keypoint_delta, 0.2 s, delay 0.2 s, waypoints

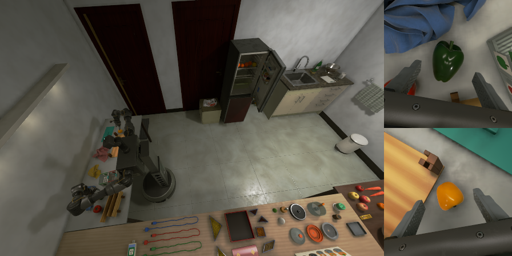R -1165 1596 1246, -25 93 -28, -76 0 66, 84. L -1107 1595 321, -6 100 4, 45 -1 89, 89. Base. Camera 1702, -2 79 61, 100 3 0

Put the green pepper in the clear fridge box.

R499533499496500504505500497 L498528502497500495502499505 B500500500
